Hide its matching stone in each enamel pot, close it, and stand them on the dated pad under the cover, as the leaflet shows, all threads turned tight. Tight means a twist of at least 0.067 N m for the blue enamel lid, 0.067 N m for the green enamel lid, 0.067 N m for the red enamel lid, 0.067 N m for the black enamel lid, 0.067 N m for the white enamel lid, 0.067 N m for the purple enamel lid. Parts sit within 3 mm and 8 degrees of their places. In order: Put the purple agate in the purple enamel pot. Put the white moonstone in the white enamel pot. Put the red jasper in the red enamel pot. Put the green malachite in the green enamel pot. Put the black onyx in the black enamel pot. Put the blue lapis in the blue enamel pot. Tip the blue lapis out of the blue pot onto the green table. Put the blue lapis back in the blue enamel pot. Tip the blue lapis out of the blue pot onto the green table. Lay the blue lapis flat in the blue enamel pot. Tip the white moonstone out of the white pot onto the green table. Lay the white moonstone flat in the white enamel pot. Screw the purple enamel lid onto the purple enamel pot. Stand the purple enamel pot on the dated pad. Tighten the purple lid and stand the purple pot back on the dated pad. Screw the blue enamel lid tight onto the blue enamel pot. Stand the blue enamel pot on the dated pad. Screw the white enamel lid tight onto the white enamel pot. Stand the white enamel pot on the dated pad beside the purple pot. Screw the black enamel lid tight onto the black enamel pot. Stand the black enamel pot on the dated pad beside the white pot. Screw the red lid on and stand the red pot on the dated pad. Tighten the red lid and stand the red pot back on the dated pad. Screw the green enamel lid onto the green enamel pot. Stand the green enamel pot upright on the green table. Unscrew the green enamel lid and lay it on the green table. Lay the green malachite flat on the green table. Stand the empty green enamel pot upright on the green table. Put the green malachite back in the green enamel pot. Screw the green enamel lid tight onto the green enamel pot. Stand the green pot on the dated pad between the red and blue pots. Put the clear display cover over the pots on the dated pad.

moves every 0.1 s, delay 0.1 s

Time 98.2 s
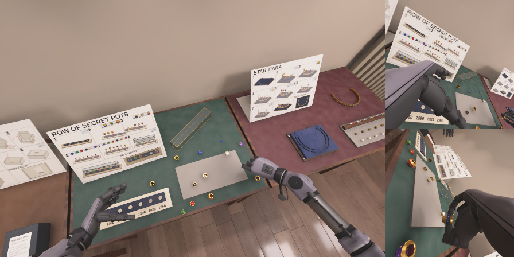C560 R565699314482582554407468518010t515528608i522561610m505545563r488543556l472540551e620630217 L443658270583543535548477415096t515512623i526395624m505394625r484394622l460398603e432641151 E483560

R502517472518481485500
R500517474517482487500
R499516475516483489500
R498514477514484490500
R497512480512485491500
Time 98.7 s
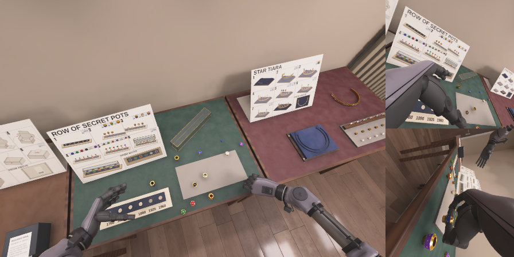C560 R566707300480567572402492481010t515528608i522561610m505545563r488543556l472540551e622628211 L443658270583543535548477415096t515512623i526395624m505394625r484394622l460398603e432641151 E483560

R498508487507491495500
R499503495503496498500
R500500500
hold
hold
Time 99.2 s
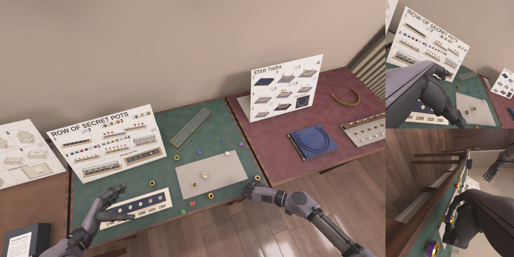C560 R565709296476561575405500469010t515528608i522561610m505545563r488543556l472540551e620628208 L443658270583543535548477415096t515512623i526395624m505394625r484394622l460398603e432641151 E483560

hold
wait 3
R501504499499500504500
R502508499499500508500
R502509500500500508500
R501507501500500506500
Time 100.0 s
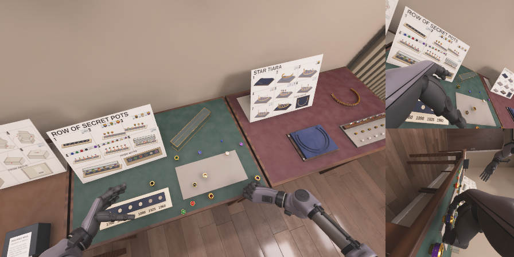C560 R565711296472560575405493470010t515528608i522561610m505545563r488543556l472540551e620629210 L443658270583543535548477415096t515512623i526395624m505394625r484394622l460398603e432641151 E483560

R500506500
R500504500
R500502500
R500502500
hold
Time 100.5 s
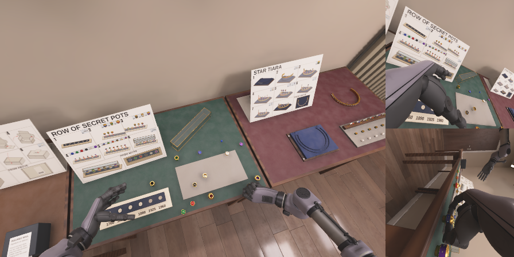C560 R565713296469559575405490470010t515528608i522561610m505545563r488543556l472540551e619631212 L443658270583543535548477415096t515512623i526395624m505394625r484394622l460398603e432641151 E483560

hold
hold
Rt501505499i499494497
Rt500499500i500499500
Ri500501500
hold
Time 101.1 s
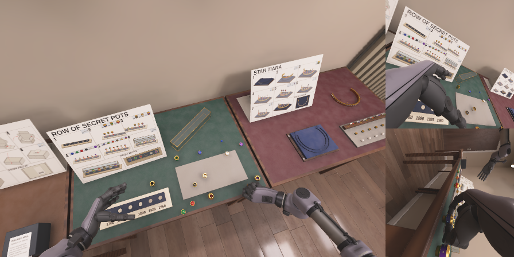C560 R565714296469559574405490470011t515527608i522562610m505545563r488543556l472540551e618631212 L443658270583543535548477415096t515512623i526395624m505394625r484394622l460398603e432641151 E483560

Rt500499500i500501500
Ri500501500
Rt500495500i500505500m500500501
Rt501493500i501509499m500499505r500498505l500499504
Rt501496500i501506499m500499506r500499505
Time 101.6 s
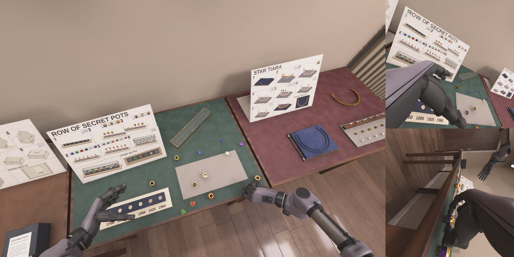C560 R565714296470559574405490470017t515523608i523566610m505545563r488542556l472540551e618631212 L443658270583543535548477415096t515512623i526395624m505394625r484394622l460398603e432641151 E483560

Rt501500500m500500506r500500506l500499504
Rm500500506r500499506l500499504
Rm500499505l500499504
Rl500499504
Rr500500501l500499502
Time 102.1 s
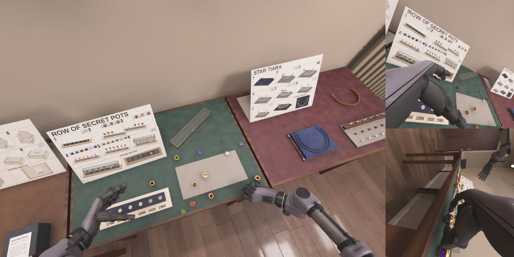C560 R565714296470559574405490470020t516522608i523571609m505544573r489540565l473538558e618631212 L443658270583543535548477415096t515512623i526395624m505394625r484394622l460398603e432641151 E483560

Rm500500501
R501499499
R501497497
R502492494
R503487491
R505481489
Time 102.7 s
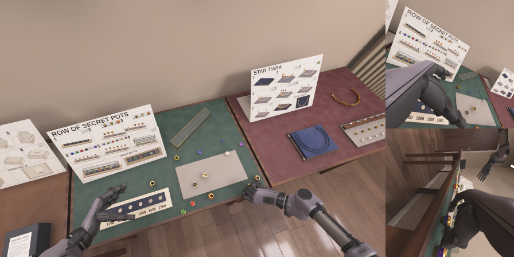C560 R566712294470559574405490470020t516522608i523571609m505543574r489540566l473538559e620629211 L443658270583543535548477415096t515512623i526395624m505394625r484394622l460398603e432641151 E483560

R505475489
R504474491
R503476494
R501482496
R500491498
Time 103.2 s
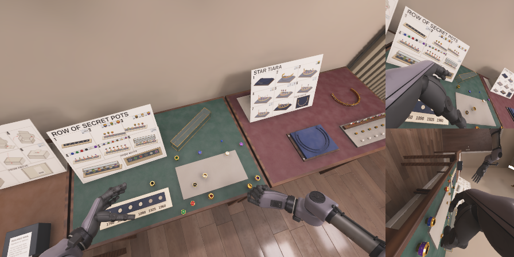C560 R568700290470560574405490470020t516522608i523571609m505543574r489540566l473538559e632616212 L443658270583543535548477415096t515512623i526395624m505394625r484394622l460398603e432641151 E483560

hold
hold
hold
hold
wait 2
R501496497
